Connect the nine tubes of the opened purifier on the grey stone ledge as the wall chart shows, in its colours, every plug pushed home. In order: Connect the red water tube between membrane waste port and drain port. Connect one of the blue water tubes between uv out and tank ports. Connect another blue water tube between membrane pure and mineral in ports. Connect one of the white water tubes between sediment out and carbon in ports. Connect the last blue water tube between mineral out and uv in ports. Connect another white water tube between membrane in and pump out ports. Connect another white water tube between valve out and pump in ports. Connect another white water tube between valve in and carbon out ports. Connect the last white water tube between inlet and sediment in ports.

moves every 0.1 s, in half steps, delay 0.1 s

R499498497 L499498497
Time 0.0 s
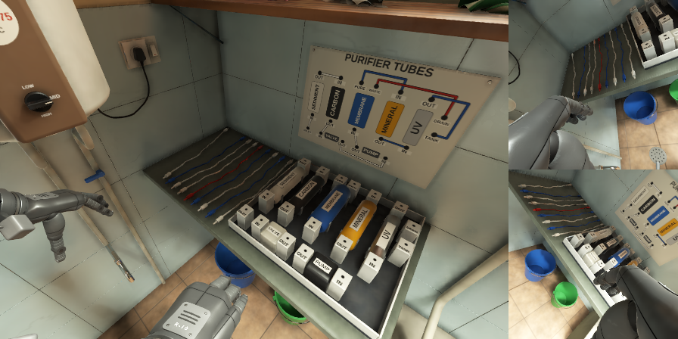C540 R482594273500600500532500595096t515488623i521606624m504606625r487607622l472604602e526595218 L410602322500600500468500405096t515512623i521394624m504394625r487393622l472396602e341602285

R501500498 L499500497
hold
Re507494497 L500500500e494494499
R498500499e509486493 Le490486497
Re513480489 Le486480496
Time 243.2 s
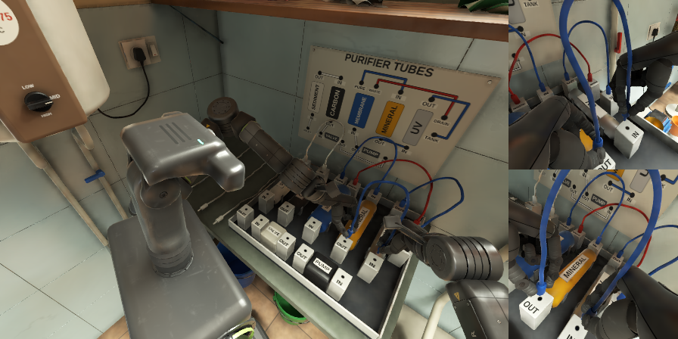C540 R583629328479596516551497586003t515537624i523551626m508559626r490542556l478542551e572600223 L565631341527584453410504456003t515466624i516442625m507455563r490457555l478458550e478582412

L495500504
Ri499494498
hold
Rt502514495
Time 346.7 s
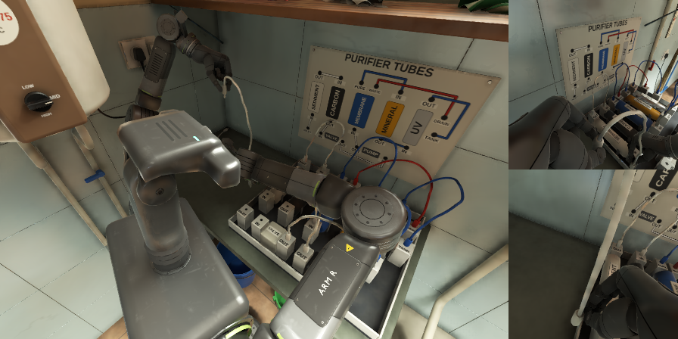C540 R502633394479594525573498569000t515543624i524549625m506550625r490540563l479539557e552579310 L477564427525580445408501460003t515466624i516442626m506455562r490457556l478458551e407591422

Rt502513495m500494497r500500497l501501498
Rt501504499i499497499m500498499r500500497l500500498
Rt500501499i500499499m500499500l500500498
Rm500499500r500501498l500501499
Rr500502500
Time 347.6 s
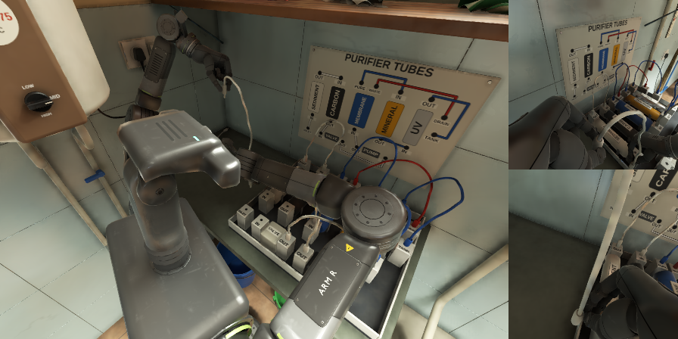C540 R502633394479594525573498569000t515542624i524551625m506550625r490541560l478540554e552579310 L477564427525580445408501460003t515466624i516442626m506455562r490457556l478458551e407591422

hold
hold
Rl501500501
Rt500498500i500503500m500504500r500500502l501500502
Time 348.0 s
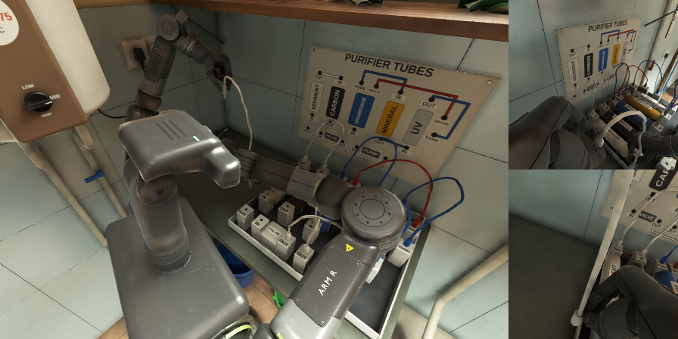C540 R502633394479594525573498569000t515542624i524550626m506550625r490541560l478540554e552579310 L477564427525580445408501460003t515466624i516442626m506455562r490457556l478458551e407591422

Rt500489501i501511501m500513501r500499504l501499503
Rt499483501i500513500m500516501r500499505l500498503
Rt500485501i500515500m500515501r500499503l500499503
Ri499511500m500508500r500500502
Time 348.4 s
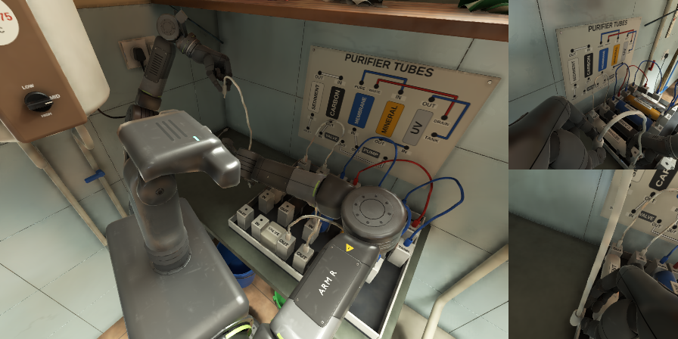C540 R502633394479594525573498569017t514530625i524561626m506564626r490540564l479539558e552579310 L477564427525580445408501460003t515466624i516442626m506455562r490457556l478458551e407591422

Ri499507500
Rl500500501
hold
hold
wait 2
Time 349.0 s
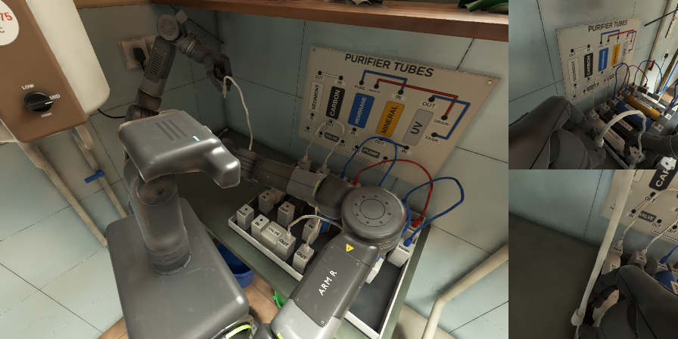C540 R502633394479594525573498569030t515524625i523570626m506569626r490540566l479539559e552579310 L477564427525580445408501460003t515466624i516442626m506455562r490457556l478458551e407591422

R502498497
R505496491
R514492485
R528486468
R543480451
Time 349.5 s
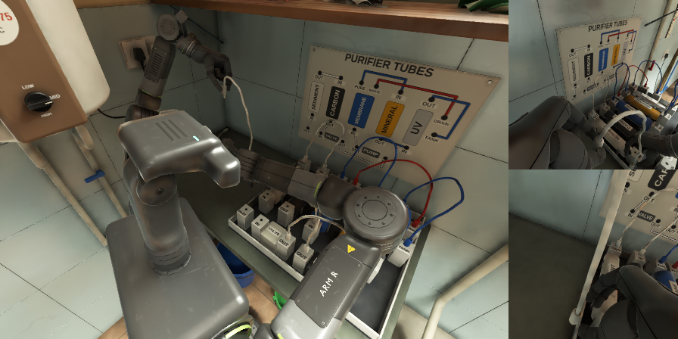C540 R503633393479594525573498569030t515524625i523570626m506569626r490540566l479539559e553579309 L477564427525580445408501460003t515466624i516442626m506455562r490457556l478458551e407591422

R556474438
R558474434
R548478447
R532484463
